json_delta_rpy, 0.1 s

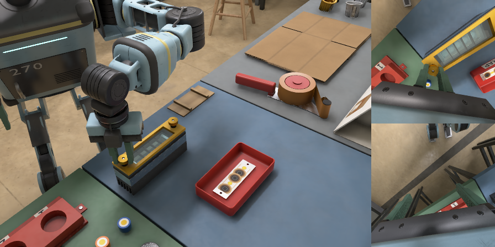R 394 -177 157, 0 0 -100, 0 100 0, 110. L 577 111 104, 0 0 -100, 42 91 0, 23. Base. Camera 1181 37 715, -70 27 -66, 40 91 -5

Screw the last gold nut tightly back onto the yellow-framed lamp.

{"left": {"grip": 0.17}}
